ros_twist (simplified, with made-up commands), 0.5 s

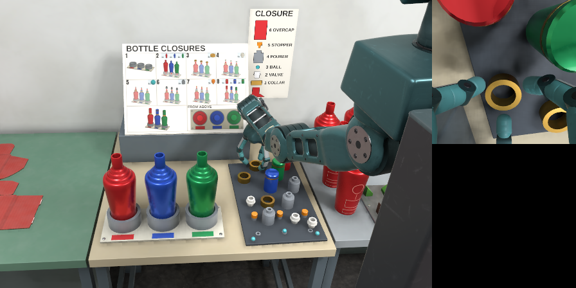R 675 17 37, -1 0 -100, -71 71 1, 48, tips 0 -32 152, 28 16 153, -28 16 152. Base. Camera -422 391 839, 82 -18 -54, -19 -98 2

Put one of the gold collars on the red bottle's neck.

twist: {linear: {x: -0.001, y: -0.001, z: -0.023}, angular: {x: 0.00, y: 0.00, z: 0.00}}
gripper: {position: 0.023}
thumb: {thumb_x: 0.000, thumb_y: 0.016, thumb_z: -0.002}
index: {index_x: -0.016, index_y: -0.009, index_z: -0.004}
middle: {middle_x: 0.014, middle_y: -0.008, middle_z: -0.003}
cmd_vel: {linear: {x: 0.000, y: 0.000}, angular: {z: 0.000}}
